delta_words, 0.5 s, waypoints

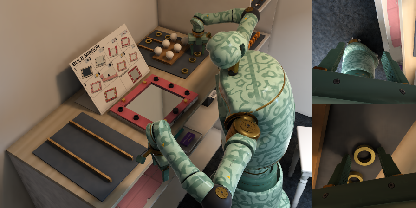R 181 1223 1753, 0 100 0, 100 0 4, 52. L -40 1100 821, -1 100 0, -44 -1 90, 72. Base. Camera 2029, -4 68 73, 100 5 0

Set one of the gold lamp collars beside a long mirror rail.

R down 5 tipaway 0 close 40 L right 0 B500500500
